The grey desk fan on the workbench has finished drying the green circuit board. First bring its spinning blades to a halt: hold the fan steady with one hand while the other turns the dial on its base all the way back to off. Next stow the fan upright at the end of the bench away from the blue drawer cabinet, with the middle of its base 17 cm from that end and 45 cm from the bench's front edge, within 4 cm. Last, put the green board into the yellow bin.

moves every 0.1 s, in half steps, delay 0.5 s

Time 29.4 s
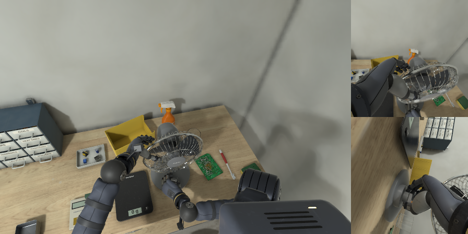C548 R505738355524556579404500529026t515526624i521566626m504567625r488561622l472563609e596715320 L485668357569567527536501407076t515497626i521405626m504405625r488404621l472409608e439660246

R504500498500480500500t503531489i499483494m501491497
R504500498500470500500i499482494m501491496
R506500499500460500500t502532488i499481494m500489496r500499500
R506500499500452500500t503535485i499479492
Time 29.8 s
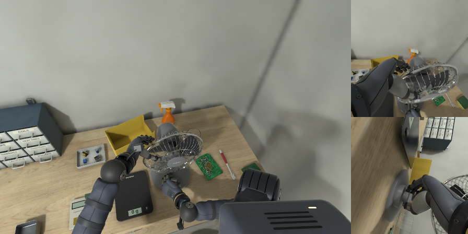C548 R505738355523556580404500528026t515526624i521566626m504567625r488561622l472563609e597714320 L485668357569567527536501407076t515497626i521405626m504405625r488404621l472409608e439660247

R507500501500448500500m500488495
R507500501501446502500
R507498501501446502500e531404592
R508498503503448501500
